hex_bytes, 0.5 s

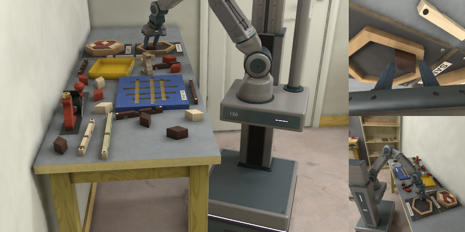R -134 596 2006, -26 89 37, -83 -1 -56, 46. Base. Camera 648, -1 45 89, 100 2 0

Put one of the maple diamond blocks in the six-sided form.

7BA84E6AD800800800961800800800
